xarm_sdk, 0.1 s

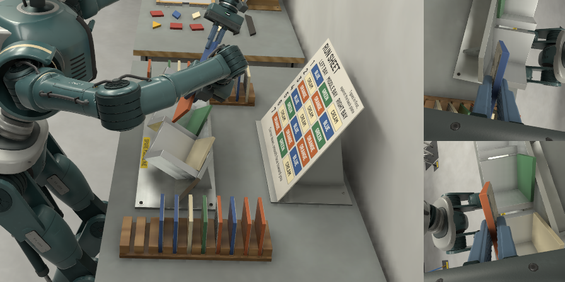R 419 -115 264, -38 56 -73, 89 -1 -46, 9. L 482 256 238, -36 -51 -78, -91 -1 42, 9. Base. Camera 376 -1442 982, 6 84 -54, 100 -3 7
right.set_servo_cartesian([418.9, -115.3, 264.3, -147.8, -29.7, 72.3])
right.set_gripper_position(72)
left.set_servo_cartesian([482.3, 256.2, 237.9, 151.5, -27.1, -75.6])
left.set_gripper_position(71)
base.move(0.0, 0.0, 0.0)

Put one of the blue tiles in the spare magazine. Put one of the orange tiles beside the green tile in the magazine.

right.set_servo_cartesian([438.3, -72.9, 245.4, -143.0, -33.3, 67.3])
right.set_gripper_position(3)
left.set_servo_cartesian([470.0, 231.5, 223.0, 145.7, -31.5, -70.2])
left.set_gripper_position(1)
